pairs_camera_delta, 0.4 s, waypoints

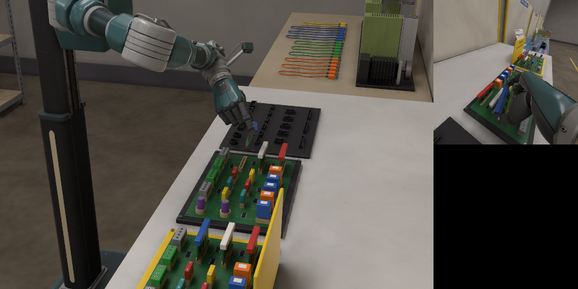R 89 -45 1418, 52 83 21, -5 27 -96, 48, tips 13 5 124, 15 91 125, 6 45 63, -10 42 56, -22 41 51. Base. Camera 697, 0 -90 -44

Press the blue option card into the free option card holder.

position x=-18 y=+10 z=-10 rotation rx=+3.6 ry=+12.3 rz=-12.3 grip=-15 thumb thumb_x=+1 thumb_y=+15 thumb_z=+0 index index_x=+1 index_y=-15 index_z=+1 middle middle_x=+0 middle_y=+0 middle_z=+0 ring ring_x=+0 ring_y=+0 ring_z=+0 little little_x=+1 little_y=-1 little_z=+1 | base forward=+0 left=+0 turn_left=+0.0
